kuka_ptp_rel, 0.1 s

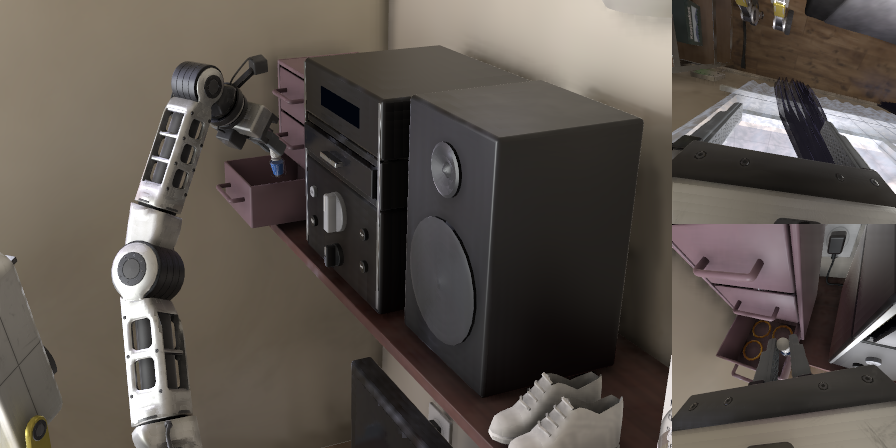R joints 140 2 48 33 79 100 2, 393 -501 725, 35 -67 -65, -89 -46 0, 16. L joints 166 17 -147 60 -24 115 -160, 376 222 580, 0 0 -100, 0 100 0, 110. Torso joints 471. Camera -1048 -1 1208, 85 -36 -38, -39 -92 0

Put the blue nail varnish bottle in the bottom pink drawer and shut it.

R: PTP_REL {A1 0.70, A2 0.93, A3 1.60, A4 -1.79, A5 1.67, A6 -0.74, A7 -1.53}
R: GRIP(12.2)
